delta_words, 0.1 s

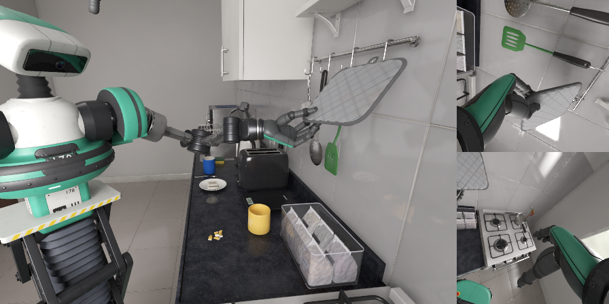R -177 -125 394, 0 100 0, 78 0 -63, 96, tips 15 -12 123, 21 106 124, 4 106 125, -13 107 122, -28 104 102. L 221 80 583, 72 -55 -42, -68 -65 -34, 2, tips 17 -36 124, 22 -54 127, 5 -52 125, -13 -49 121, -27 -49 109. Camera 550, 0 29 96, 100 1 0

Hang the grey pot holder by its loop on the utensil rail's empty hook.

R right 0 L right 1 down 7 away 1 tipaway 0 close 2t500458476i496530484m500511494r502507496l500499500
